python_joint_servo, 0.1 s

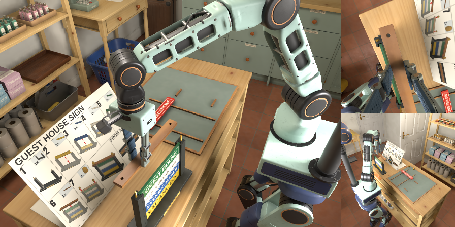R joints -41 27 7 83 -3 71 143, 402 383 252, -1 1 -100, 100 -9 -1, 29. Torso joints 393. Base. Camera 91 802 860, 34 -67 -66, -90 -44 -1
arm.servo_j([-0.712, 0.467, 0.120, 1.442, -0.048, 1.235, 2.500])
arm.gripper.move(0.029)
torso.move(0.393)
base.move(0.000, 0.000, 0.000)

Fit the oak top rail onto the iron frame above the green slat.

arm.servo_j([-0.740, 0.426, 0.124, 1.514, -0.045, 1.204, 2.543])
arm.gripper.move(0.021)
